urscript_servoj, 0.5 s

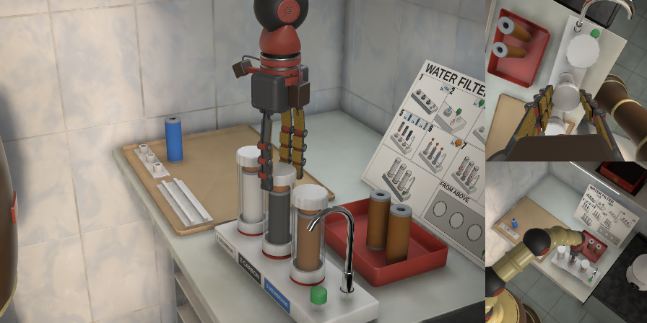R joints 2 30 37 80 0 33 52, 631 -18 992, 0 0 -100, -81 -59 0, 54. Torso joints 426. Base. Camera 329 -956 1471, 22 88 -42, 97 -25 -1
servoj([0.0325, 0.5304, 0.6460, 1.3918, 0.0004, 0.5692, 0.9072])
rq_move(151)
set_torso([0.426])
set_base([0.000, 0.000, 0.0000])

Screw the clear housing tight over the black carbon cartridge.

servoj([0.0323, 0.5275, 0.6489, 1.3957, -0.0009, 0.5594, 1.3052])
rq_move(168)
